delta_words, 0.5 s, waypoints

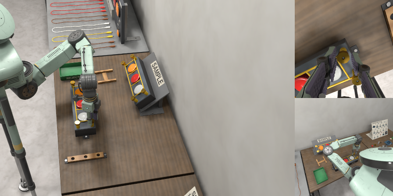R -196 1320 1194, 0 100 0, -27 0 -96, 31. Base. Camera 1423, 4 70 72, 100 -6 0

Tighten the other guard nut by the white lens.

R right 1 ccw 70 B500500500
